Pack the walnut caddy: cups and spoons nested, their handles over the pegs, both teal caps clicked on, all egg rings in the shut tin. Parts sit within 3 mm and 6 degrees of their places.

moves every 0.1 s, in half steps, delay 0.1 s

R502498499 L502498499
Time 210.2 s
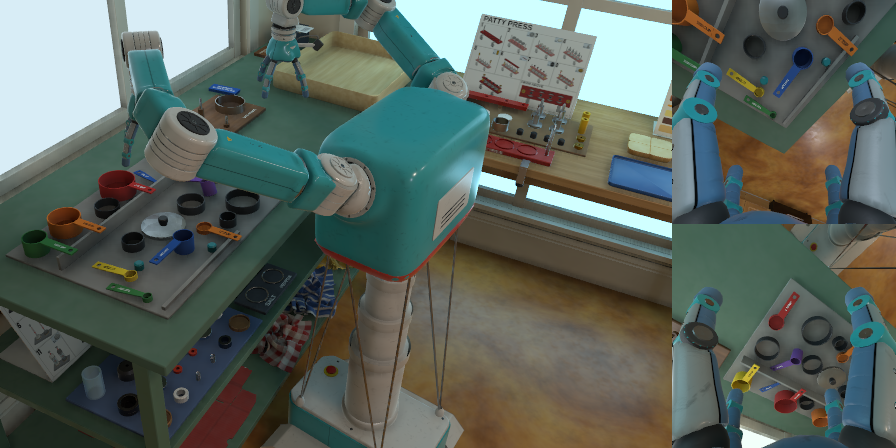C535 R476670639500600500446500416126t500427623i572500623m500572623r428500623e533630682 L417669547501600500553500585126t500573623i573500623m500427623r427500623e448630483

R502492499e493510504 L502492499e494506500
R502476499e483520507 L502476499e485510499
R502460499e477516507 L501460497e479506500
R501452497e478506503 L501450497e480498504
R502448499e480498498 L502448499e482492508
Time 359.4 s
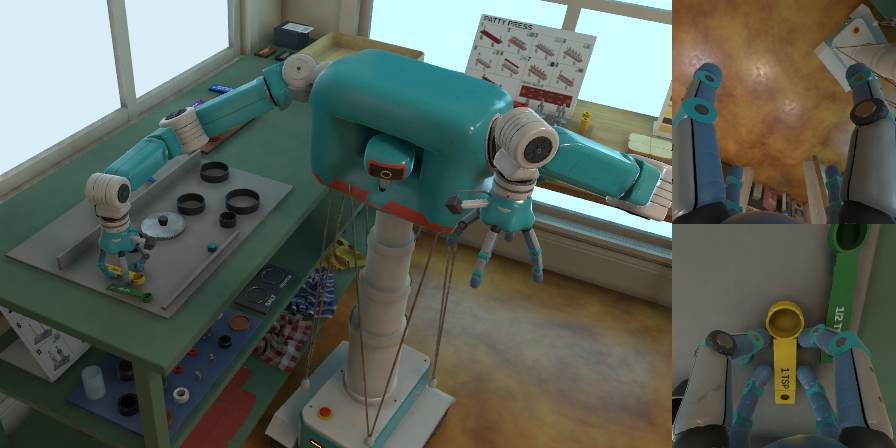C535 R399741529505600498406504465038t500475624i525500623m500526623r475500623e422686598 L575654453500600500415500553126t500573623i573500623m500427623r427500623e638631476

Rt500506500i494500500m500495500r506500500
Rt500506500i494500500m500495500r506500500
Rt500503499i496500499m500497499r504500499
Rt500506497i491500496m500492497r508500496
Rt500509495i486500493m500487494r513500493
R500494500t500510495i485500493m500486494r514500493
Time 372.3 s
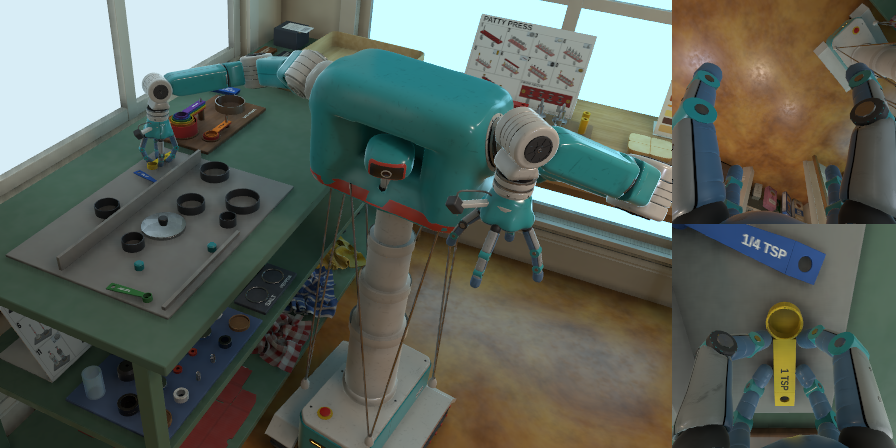C535 R388741654496600491462507592034t500477623i524500623m500524623r476500623e455683690 L576654453500600500415500553126t500573623i573500623m500427623r427500623e638631476

Rt500503500i499500500m500499500r501500500
Rt500503499i495500498m500494498r506500498
R501500502t500506497i490500495m500489495r511500495
R501496502t500509495i486500493m500486493r514500493
R500480500i487500494m500487494r513500494
R503460501i488500495e499476509
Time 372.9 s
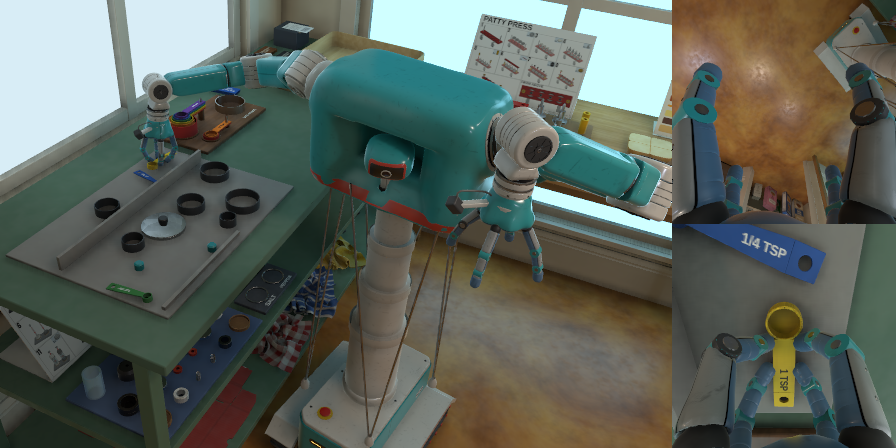C535 R388741655496600491462507592027t500480623i520500622m500521623r479500623e455683690 L575654453500600500415500553126t500573623i573500623m500427623r427500623e638631476

R507436510t500507497
R516420522
R531430543502500499500
R545448561506500498500e548492526
R554470575505500496500e560510525
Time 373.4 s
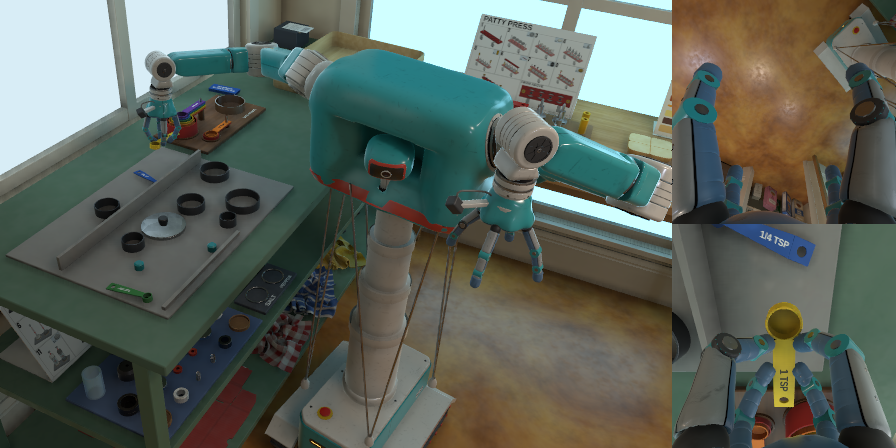C535 R392725660496600492462506592027t500480622i520500622m500520622r480500622e459675695 L575654453500600500415500553126t500573623i573500623m500427623r427500623e638631476

R557490580505500496500e569510524
R558498582506502498500e571500523
R557498580506502498500e568514514
R558500582505500496500e566516510
R557502580507500496500
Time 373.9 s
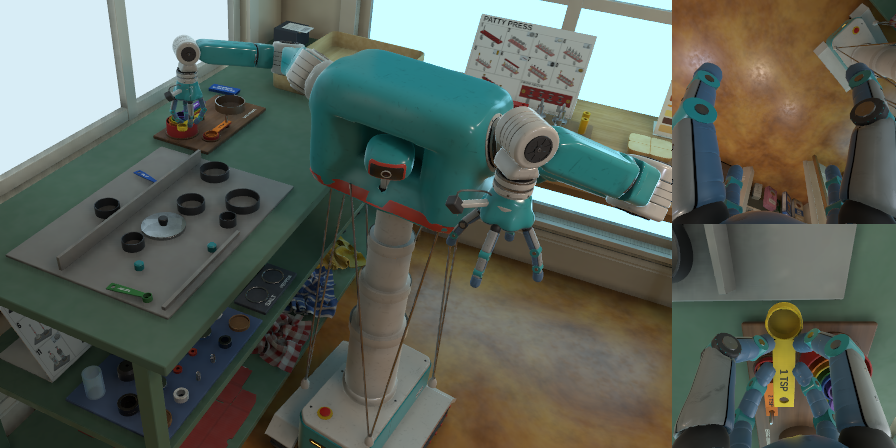C535 R407722681498600497463502593027t500480622i520500622m500520622r480500622e478677701 L576654453500600500415500553126t500573623i573500623m500427623r427500623e638631476

R555504579508502498500e559506506
R551508572506502498500e552520498
R537520551e534520495
R519526527
R507516510
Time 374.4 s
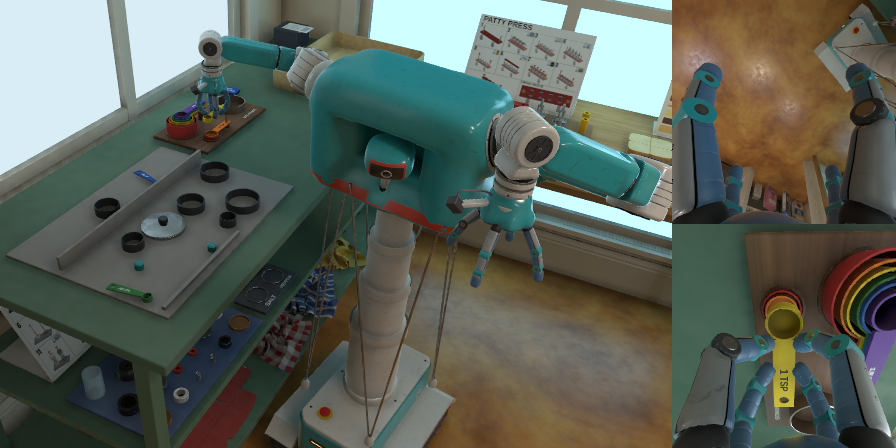C535 R421725701500600501464499593027t500480622i520500622m500520622r480500622e492680702 L576654453500600500415500553126t500573623i573500623m500427623r427500623e638631476

hold
hold
R500508500502498499500
R498520501
R498522501
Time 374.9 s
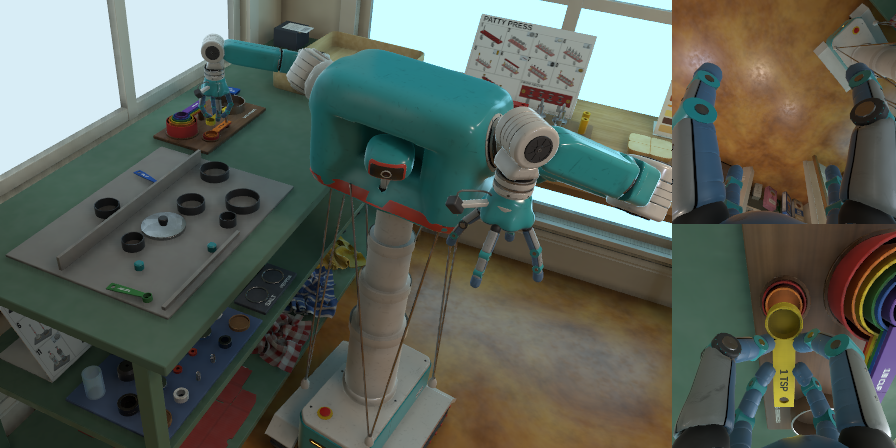C535 R422728702501600502464498593027t500480622i520500622m500520622r480500622e493682701 L576654453500600500415500553126t500573623i573500623m500427623r427500623e638631476

R500518500
R500516500
R500514500
hold
hold
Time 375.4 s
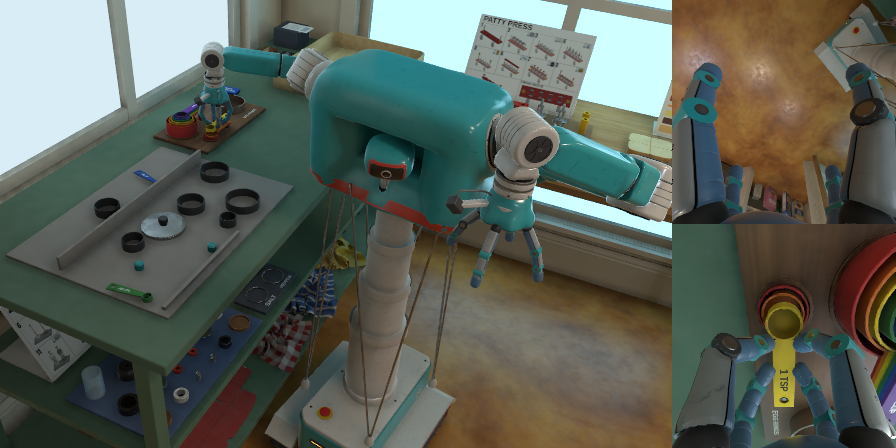C535 R422733702501600502463498593027t500480622i520500622m500520622r480500622e493684701 L576654453500600500415500553126t500573623i573500623m500427623r427500623e638631476

hold
R500508500
R500518500497500499500
R500514500
hold
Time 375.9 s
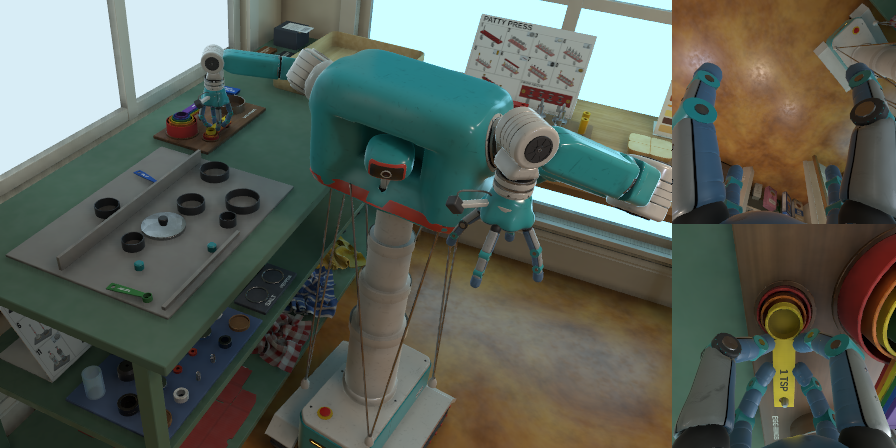C535 R422736702501600502463499593027t500480622i520500622m500520622r480500622e493685700 L576654453500600500415500553126t500573623i573500623m500427623r427500623e638631476

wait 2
Rt500504499i494500498m500494498r506500498
Rt500501500i499500500m500499500r501500500
Rt500499500i501500500m500501500r499500500
Rt500497500i503500500m500503500r498500500
Rt500496499i504500499m500503499r497500499
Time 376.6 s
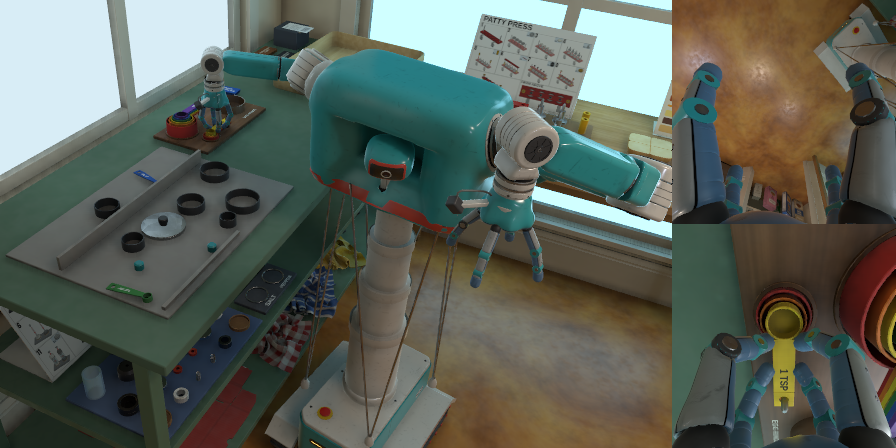C535 R422736702501600501463499593029t500479623i521500623m500522623r478500623e493685700 L576654453500600500415500553126t500573623i573500623m500427623r427500623e638631476

Rt500494500i506500500m500505500r495500500
Rt500495500m500506500r494500500
Rm500504501r496500501
hold
hold
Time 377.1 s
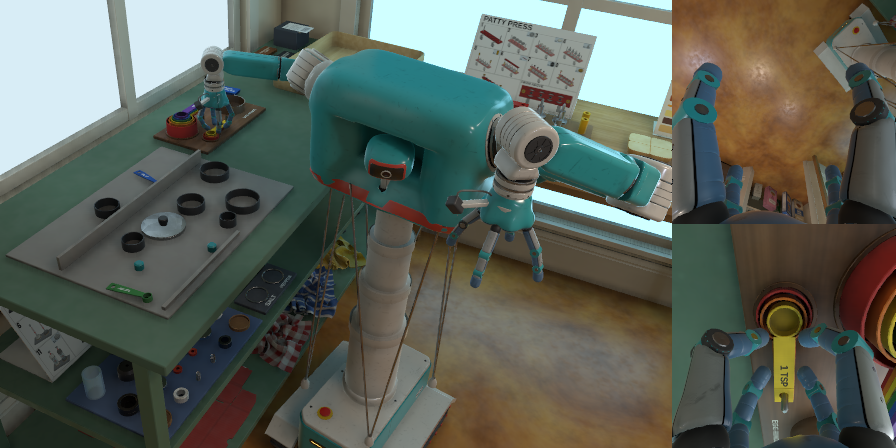C535 R422736702501600501463499593043t500472623i527500623m500529623r472500623e493685700 L576654453500600500415500553126t500573623i573500623m500427623r427500623e638631476

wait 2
R500478500t500497501i504500501m500502500r498500500
R500458494
R498454467t500497500i503500500
R495460439500494500500
R494474424500482500500
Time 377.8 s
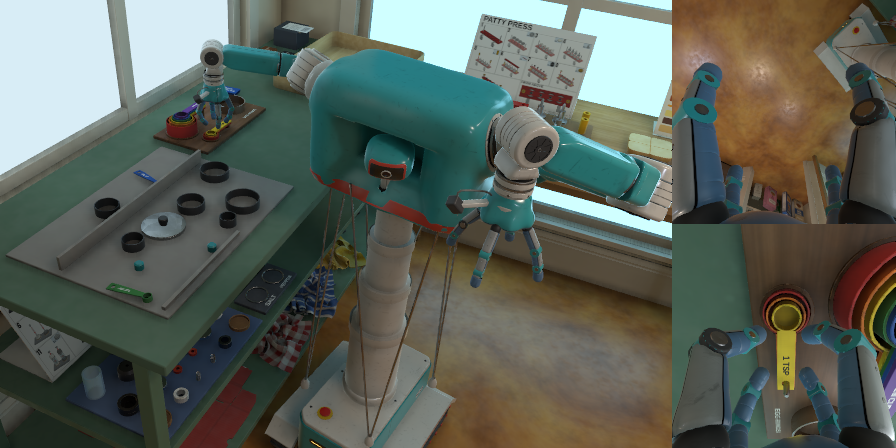C535 R421730699501600501463499593047t500470624i530500623m500530623r470500624e493683701 L576654453500600500415500553126t500573623i573500623m500427623r427500623e638631476

R496488422498472501500
R493496414497472499500
R491498402497472499500
R492498396498474501500
R493498395498474501500
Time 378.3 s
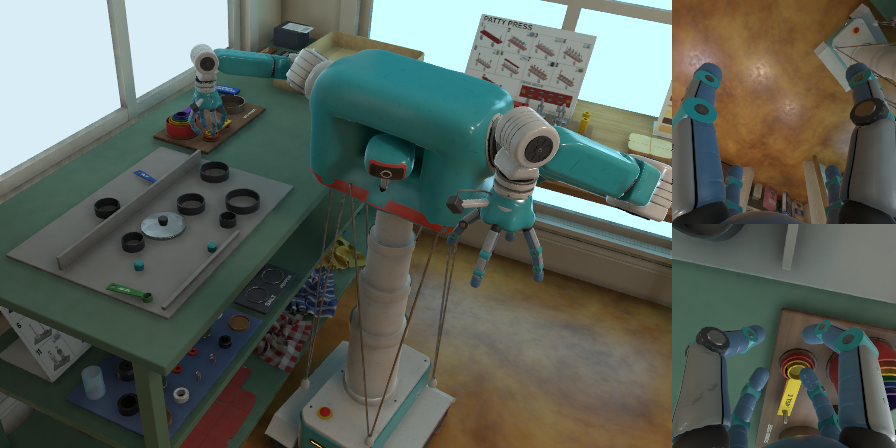C535 R420726676501600501443500582048t500469623i531500623m500531623r470500624e486684700 L576654453500600500415500553126t500573623i573500623m500427623r427500623e638631476

R492498397497474499500
R492498397496474499500
R492498396496474501500e427484483
R492498397498476501500e422476481
R494498397497474499500e413472471
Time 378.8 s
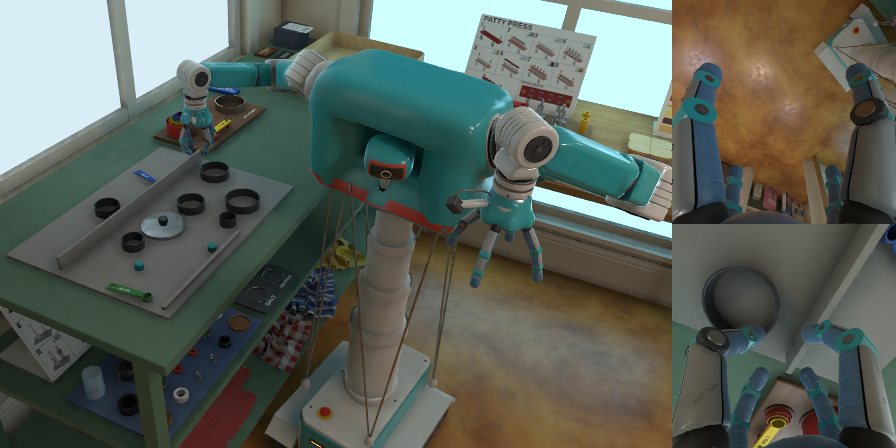C535 R417726647500600499425501566048t500469623i531500623m500531623r470500624e470686696 L575654453500600500415500553126t500573623i573500623m500427623r427500623e638632476

R492498396497474499500e412470467
R492498397497476499500e411478453
R492496397496476499500
R492496397496474499500
R492498397497474499500
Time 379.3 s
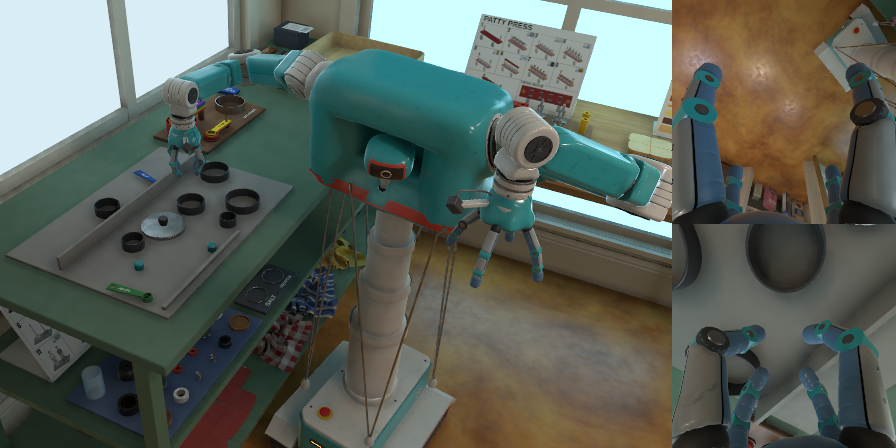C535 R415726618502600498411502546048t500469623i531500623m500531623r470500624e446679684 L576654453500600500415500553126t500573623i573500623m500427623r427500623e638631476

R492498397497474499500
R492496397497474499500
R490496398496474499500
R490496398496474499500e455526407
R492498396497474499500e463536398
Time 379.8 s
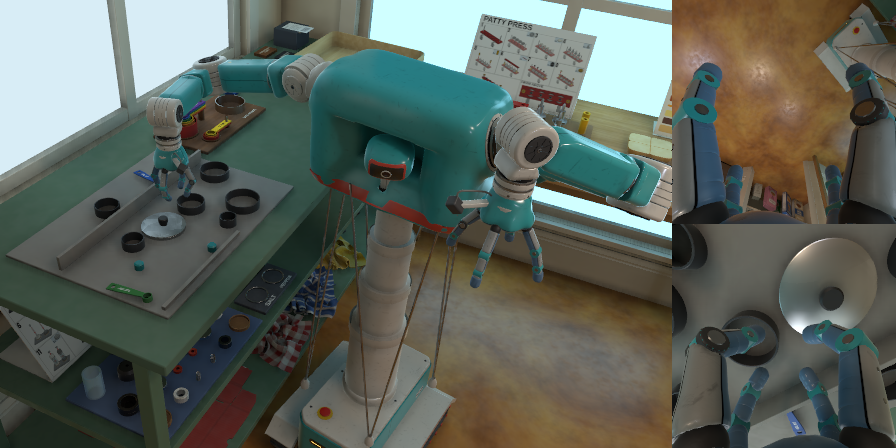C535 R413726589503600497403504523048t500469623i531500623m500531623r470500624e426678662 L576654453500600500415500553126t500573623i573500623m500427623r427500623e638631476

R493498393497474499500
R493496395496474499500
R492496396496474499500
R492496397497474499500
R493496395497474499500
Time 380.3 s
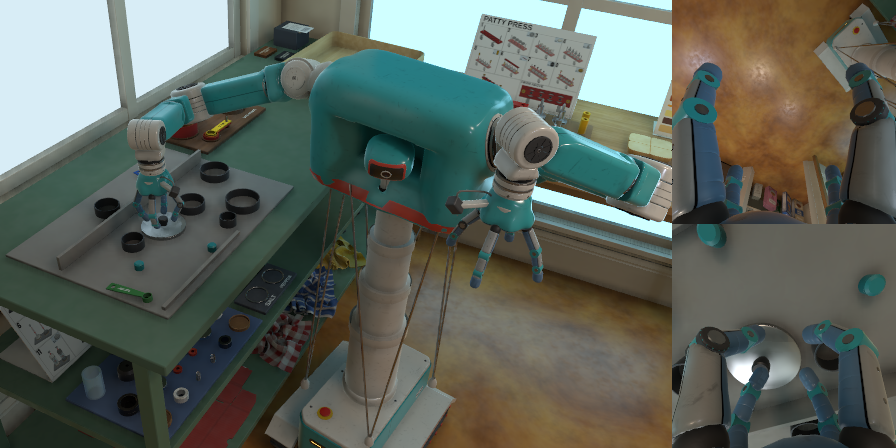C535 R411727560506600496400506498048t500469623i531500623m500531623r470500624e419686633 L575654453500600500415500553126t500573623i573500623m500427623r427500623e638631476

R492496396497476499500
R492496397497474499500
R492498404497472499500
R493498408497472499500
R493498414498474501500
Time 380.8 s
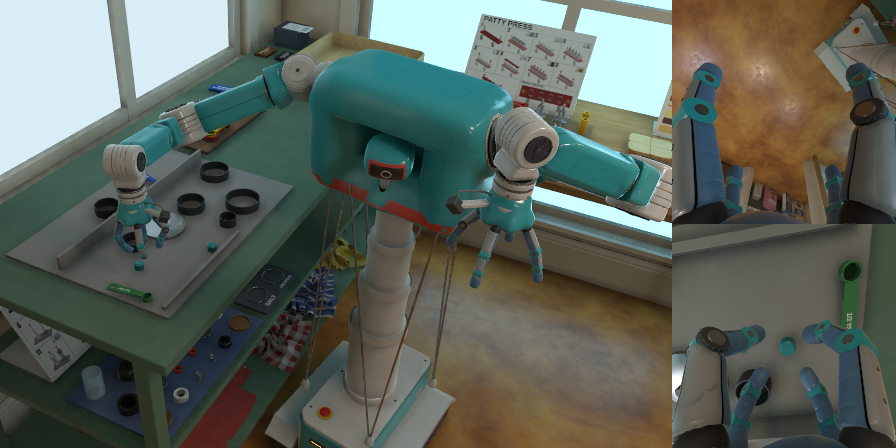C535 R409727532509600497404508473048t500469623i531500623m500531623r470500624e420686603 L575654453500600500415500553126t500573623i573500623m500427623r427500623e638631476

R495500426498480501500
R497506444498490501500
R498512463
R498508482498500501500
hold
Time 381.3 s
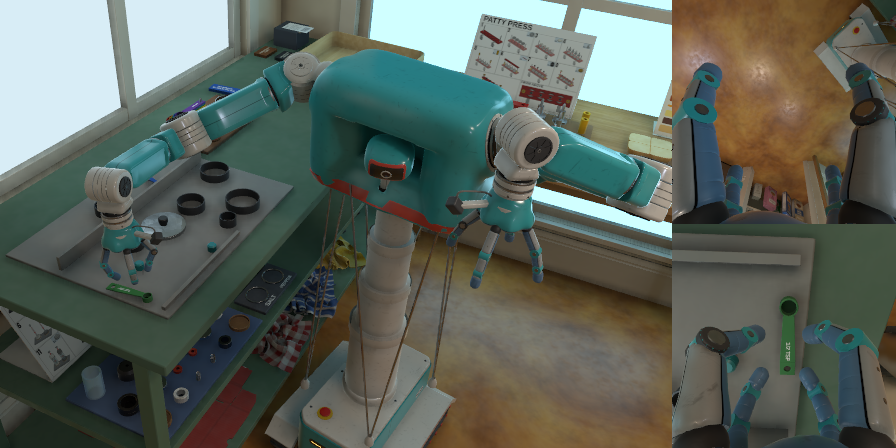C535 R408729514510600498409508459048t500469623i531500623m500531623r470500624e426681583 L575654453500600500415500553126t500573623i573500623m500427623r427500623e638631476

hold
hold
hold
hold
hold
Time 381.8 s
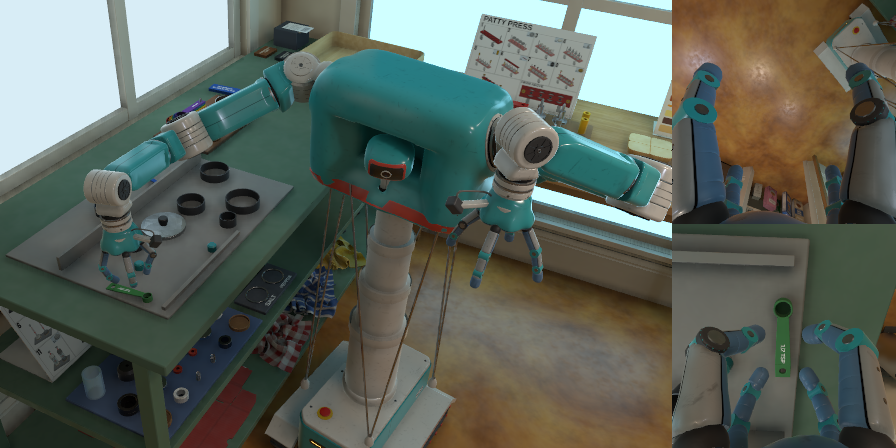C535 R407729513510600498409508459048t500469623i531500623m500531623r470500624e427681582 L575654453500600500415500553126t500573623i573500623m500427623r427500623e638631476

hold
R501496502
hold
hold
R503516503
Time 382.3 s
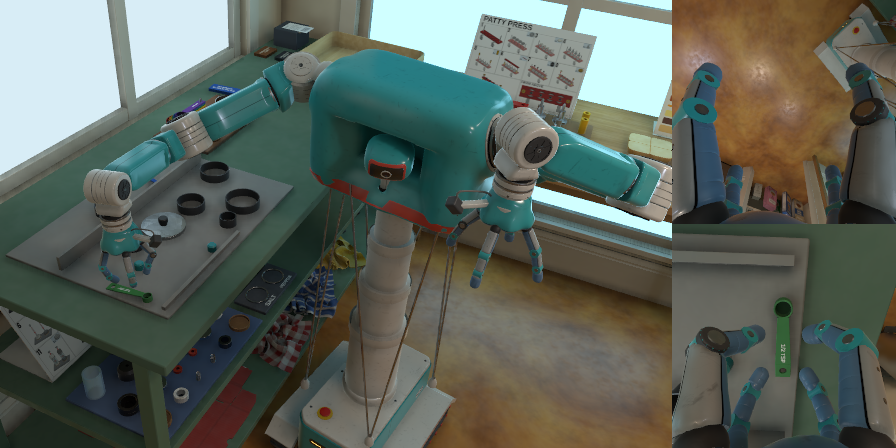C535 R407729513510600498409508459048t500469623i531500623m500531623r470500624e426681582 L575654453500600500415500553126t500573623i573500623m500427623r427500623e638631476

R505536503
R505542503501502502500
R505538503
R503532503
R501524502
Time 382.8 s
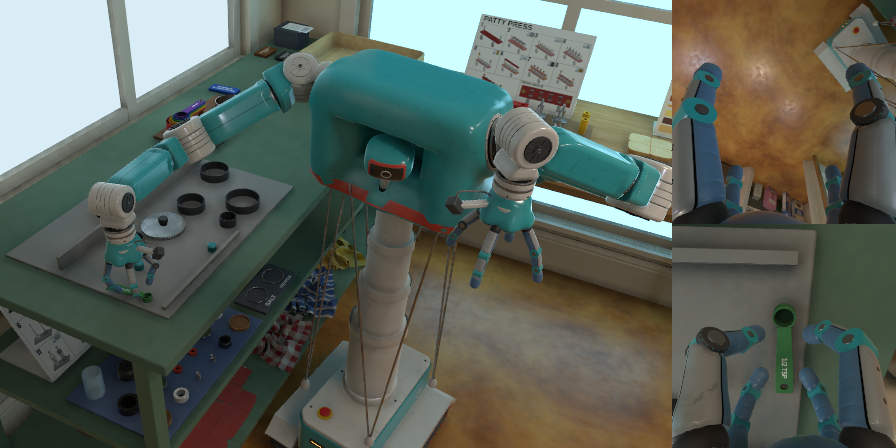C535 R408738513509600498409507460048t500469623i531500623m500531623r470500624e428685583 L575654453500600500415500553126t500573623i573500623m500427623r427500623e638631476

R501512502
hold
hold
hold
Rt500505500i495500500m500495500r506500500
hold
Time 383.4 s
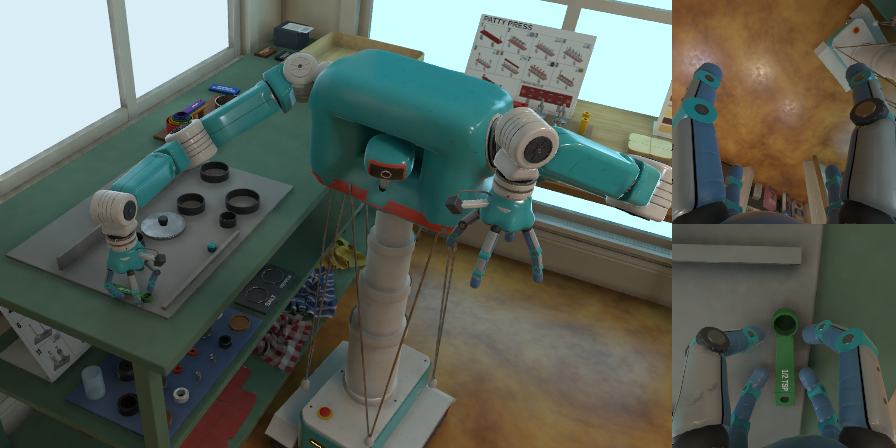C535 R408741513509600498409507460048t500469623i531500623m500530623r470500623e429686583 L575654453500600500415500553126t500573623i573500623m500427623r427500623e638631476

Rm500495500r506500500
Rt500505500i495500500m500495500r506500500
Rt500505500i495500500m500495500r506500500
Rm500495500r506500500
Rt500505500i495500500m500495500r506500500
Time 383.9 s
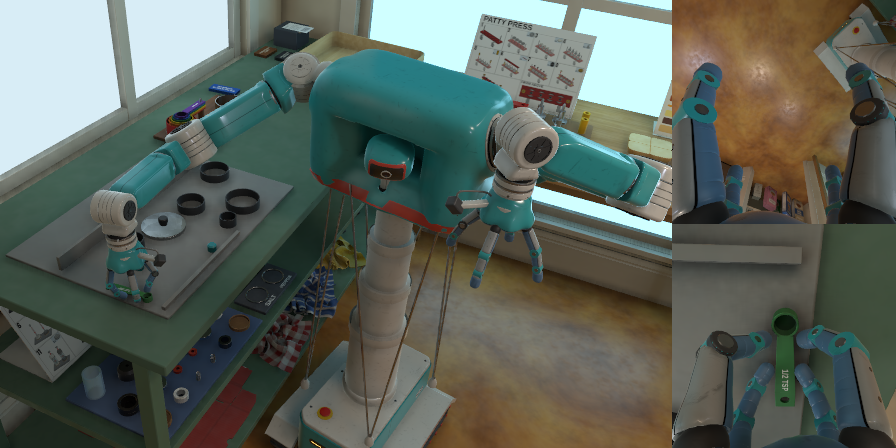C535 R408741513509600498409507460033t500477623i523500623m500523623r479500624e429686583 L575654453500600500415500553126t500573623i573500623m500427623r427500623e638631476

Rt500505500i495500500m500494500r506500499
Rt500505500i495500500m500500499r501500499
Rt500505500i495500500m500500499
Rt500505500i499500500
Rt500502499i496500498m500492498r508500498
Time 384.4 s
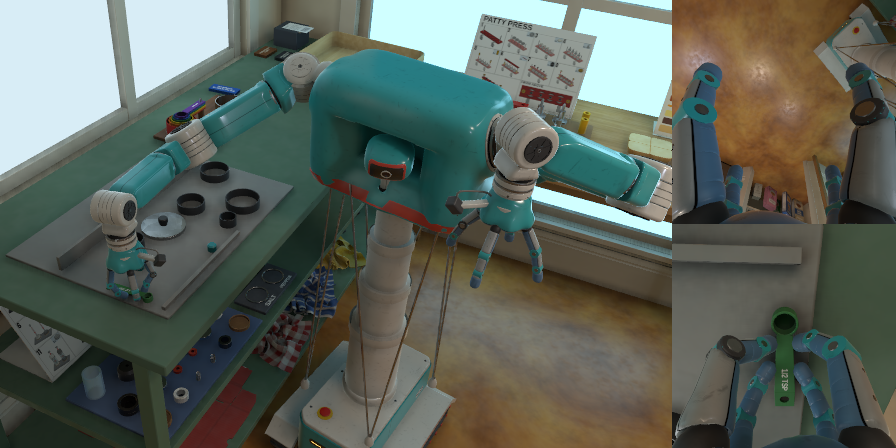C535 R408741513509600498409507460026t500483623i519500624m500522623r480500624e429686583 L575654453500600500415500553126t500573623i573500623m500427623r427500623e638631476

Rt500505497i490500495m500486495r513500495
Rt500508495i485500493m500483493r517500493
R501486502i487500494m500485494r515500493
R501466502
R501444516
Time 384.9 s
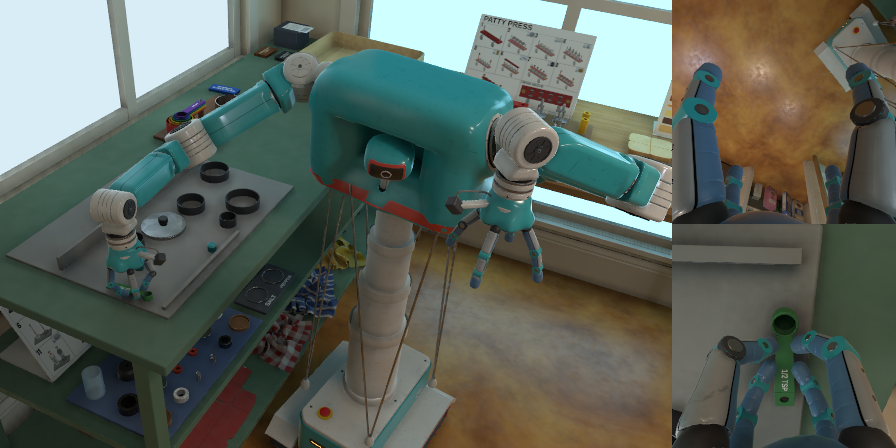C535 R408739513509600498409507460021t500484622i517500623m500519623r483500623e429686583 L575654453500600500415500553126t500573623i573500623m500427623r427500623e638631476

R503428543
R506436565500508500500
R507462573501522502500
R507486582501530502500e478514587
R508494596501530502500e480512601
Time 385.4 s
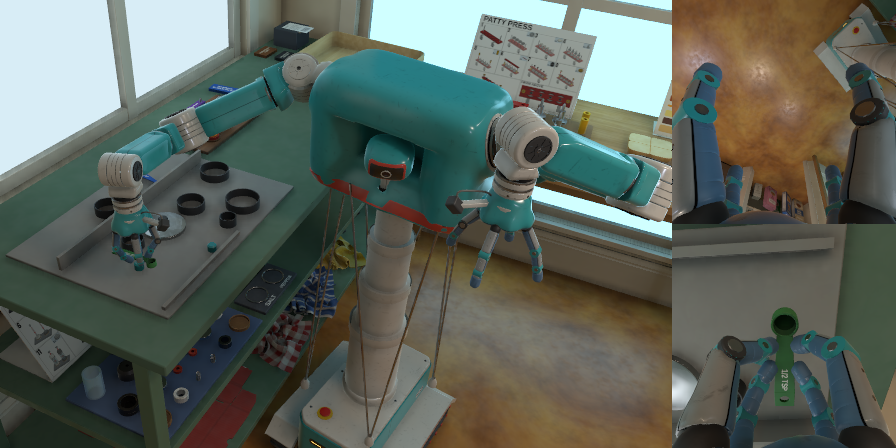C535 R409726527507600496405506470021t500484622i517500623m500519623r483500623e422685596 L575654453500600500415500553126t500573623i573500623m500427623r427500623e638631476

R510496608502526499500e481498611
R511498612502526499500e483482617
R510498610503526501500e493480614
R510498610503526501500e503480613
R510498608502526499500
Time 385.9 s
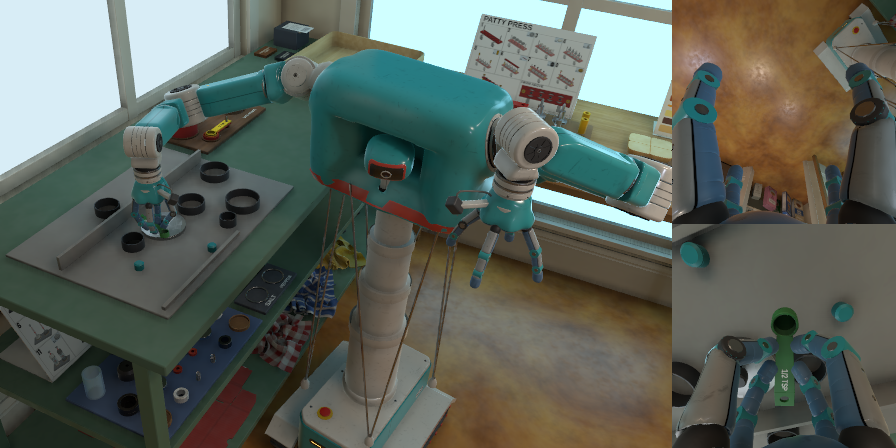C535 R411726557504600496400504495021t500484622i517500623m500519623r483500623e417684627 L575654453500600500415500553126t500573623i573500623m500427623r427500623e638632476

R508498611502528499500
R508498611503528501500
R510498608503526501500e534458605
R512498608502524499500e544468597
R509498606502524499500e553482594
